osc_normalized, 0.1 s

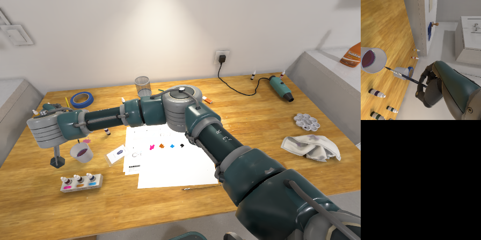R 604 246 179, 72 -31 -62, 39 92 -1, 0, tips 18 36 107, 19 53 108, 7 44 67, -10 41 60, -22 41 54. Base. Head -17 50. Camera 128 -23 614, 61 -19 -77, -29 -96 0

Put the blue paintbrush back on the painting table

[-0.029, 0.013, -0.076, 0.000, 0.000, 0.000, 1.00, 0.000, 0.000, 0.000, 0.000, 0.000, 0.000, 0.000, 0.000, 0.000, 0.000, 0.000, 0.000, 0.000, 0.000, 0.000, 0.000, 0.000, 0.000, 0.000, 0.000]
